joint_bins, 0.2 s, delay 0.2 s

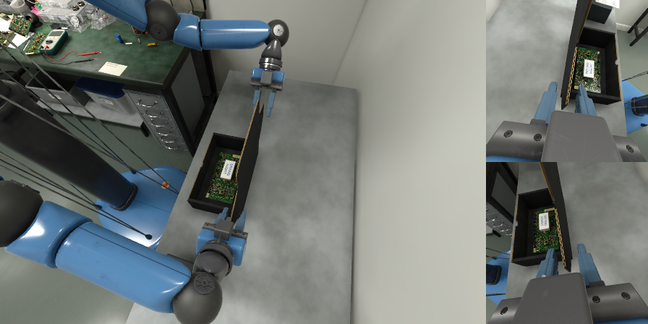R joints 2 49 32 49 -89 -102, 671 -70 183, -6 76 -65, 100 8 0, 34. L joints 22 43 43 48 -101 -104, 641 265 184, 6 -76 -64, -100 -9 1, 32. Torso joints 781. Base. Camera 758 -194 733, -19 44 -88, 94 33 -4

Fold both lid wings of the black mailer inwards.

128 129 125 128 129 127 71 128 129 125 128 129 127 66 128 128 128 128
